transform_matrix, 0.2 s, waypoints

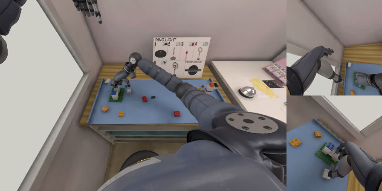R 572 -68 940, -3 2 -100, 31 95 1, 27, tips 16 17 107, 16 76 108, 6 43 74, -10 41 63, -22 40 57. L 649 -45 1311, 0 0 -100, -98 -18 0, 96, tips 15 12 123, 21 -106 124, 4 -106 125, -13 -107 122, -28 -104 102. Head -24 53. Camera 118 -30 1429, 55 -24 -80, -40 -92 0
right matrix: -0.951 0.306 -0.033 0.572 0.306 0.952 0.025 -0.068 0.039 0.013 -0.999 0.940; gripper: 0.027; thumb: 0.016 0.017 0.107; index: 0.016 0.076 0.108; middle: 0.006 0.043 0.074; ring: -0.010 0.041 0.063; little: -0.022 0.040 0.057
left matrix: 0.178 -0.984 0.003 0.649 -0.984 -0.178 0.000 -0.045 0.001 -0.003 -1.000 1.311; gripper: 0.096; thumb: 0.015 0.012 0.123; index: 0.021 -0.106 0.124; middle: 0.004 -0.106 0.125; ring: -0.013 -0.107 0.122; little: -0.028 -0.104 0.102
head: -0.411 0.928

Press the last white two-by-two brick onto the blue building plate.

right matrix: -0.956 0.293 -0.029 0.578 0.293 0.956 0.020 -0.104 0.034 0.011 -0.999 0.911; thumb: 0.015 0.018 0.107; index: 0.016 0.077 0.108; middle: 0.006 0.043 0.073; ring: -0.010 0.041 0.065; little: -0.022 0.040 0.059
left matrix: 0.175 -0.984 0.002 0.649 -0.984 -0.175 0.000 -0.045 0.001 -0.002 -1.000 1.311
